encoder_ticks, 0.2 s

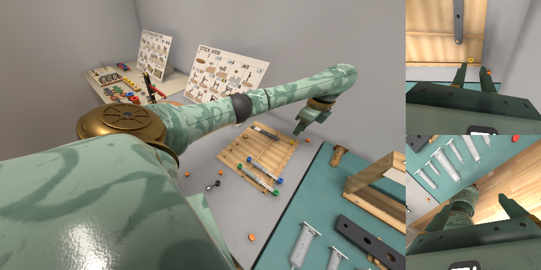R joints 127 58 -76 134 -106 131 -146, 346 -222 254, 0 0 -100, 0 -100 0, 110. L joints 84 24 -46 58 100 -133 -9, 676 275 79, 6 3 -100, 98 20 7, 30. Torso joints 202. Base. Head 66 46. Camera 162 74 456, 28 64 -72, 91 -41 0
3489,2709,1188,3578,847,3543,387,110,3008,2317,1528,2711,3181,536,1944,30,202,0,0,2048,2798,2569

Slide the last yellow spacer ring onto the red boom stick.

3489,2709,1188,3578,847,3543,387,110,3008,2298,1525,2647,3176,555,1988,30,202,0,0,2048,2798,2570
